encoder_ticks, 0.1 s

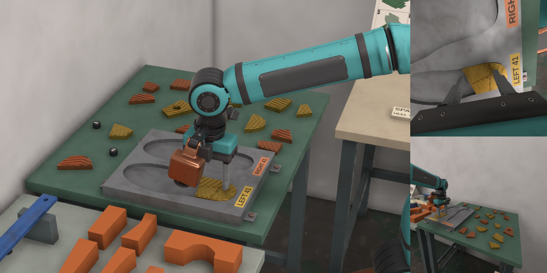R joints -23 -11 118 0 74 -72, 490 184 45, 0 0 -100, -100 -8 0, 63. Camera -86 1304 930, 40 -76 -52, -89 -46 -1
1784,1918,3388,2048,2885,1234,63

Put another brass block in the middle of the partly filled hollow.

1783,1918,3384,2048,2891,1234,71
